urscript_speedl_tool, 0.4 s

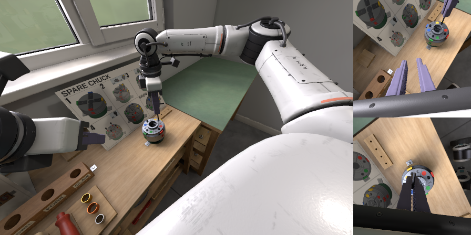R -87 347 387, -2 100 0, 23 0 -97, 5. L -219 263 178, -4 84 54, 100 0 7, 23. Base. Camera 505, 0 71 70, 100 0 0

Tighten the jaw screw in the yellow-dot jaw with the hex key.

speedl(in_tool([0.001, 0.002, -0.003, -0.04, 0.01, -2.14]), a=5) # right
rq_move(255) # right
speedl(in_tool([0.000, 0.000, 0.000, 0.00, 0.00, 0.00]), a=5) # left
rq_move(210) # left
set_base([0.000, 0.000, 0.000])
